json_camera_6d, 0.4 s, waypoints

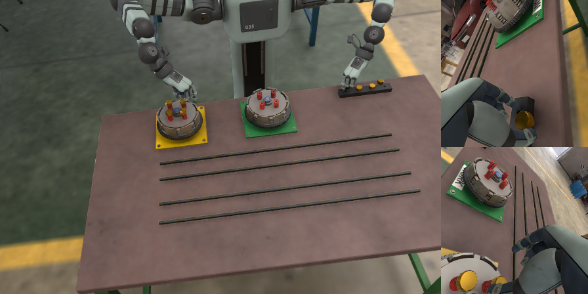R -119 -171 1302, 9 62 78, 91 28 -32, 35, tips 12 6 105, 12 72 106, 5 36 62, -9 34 55. L 490 -240 1449, 8 62 78, 68 -61 41, 20, tips 13 -17 105, 13 -62 105, 5 -36 62, -8 -34 55. Base. Camera 1052, -9 -62 -78
{"right": {"position": [-0.119, -0.171, 1.302], "rotation": [0.412, -0.736, 0.537, 0.907, 0.276, -0.319], "gripper": 0.035, "thumb": [0.012, 0.006, 0.105], "index": [0.012, 0.072, 0.106], "middle": [0.005, 0.036, 0.062], "ring": [-0.009, 0.034, 0.055]}, "left": {"position": [0.490, -0.240, 1.449], "rotation": [-0.733, -0.493, 0.468, 0.675, -0.612, 0.412], "gripper": 0.020, "thumb": [0.013, -0.017, 0.105], "index": [0.013, -0.062, 0.105], "middle": [0.005, -0.036, 0.062], "ring": [-0.008, -0.034, 0.055]}, "base": [0.000, 0.000, 0.000]}

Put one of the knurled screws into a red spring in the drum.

{"right": {"position": [-0.120, -0.171, 1.302], "rotation": [0.412, -0.736, 0.537, 0.907, 0.275, -0.319], "gripper": 0.036, "thumb": [0.012, 0.006, 0.105], "index": [0.012, 0.072, 0.106], "middle": [0.005, 0.036, 0.061], "ring": [-0.009, 0.034, 0.054]}, "left": {"position": [0.490, -0.238, 1.450], "rotation": [-0.727, -0.494, 0.477, 0.681, -0.608, 0.409], "gripper": 0.014, "thumb": [0.013, -0.022, 0.105], "index": [0.013, -0.058, 0.105], "middle": [0.005, -0.036, 0.062], "ring": [-0.008, -0.034, 0.055]}, "base": [0.000, 0.000, 0.000]}
